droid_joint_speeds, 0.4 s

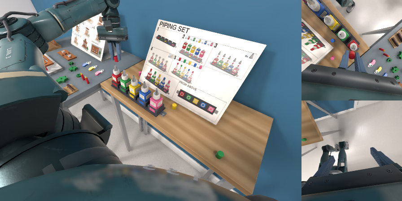R joints 119 80 -82 127 -62 115 -127, 287 -326 242, 0 0 -100, 0 -100 0, 110. L joints 109 79 -98 79 97 -109 -145, 392 532 148, -14 -9 -99, -56 83 1, 18. Torso joints 360. Base. Camera 89 54 430, 52 47 -72, 67 -75 0

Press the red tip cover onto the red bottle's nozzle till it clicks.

[0.00, 0.00, 0.00, 0.00, 0.00, 0.00, 0.00, 0.00, 0.00, 0.10, 0.03, 0.14, 0.00, -0.02, 0.04, 1.00, 0.000, 0.000, 0.000, 0.000]
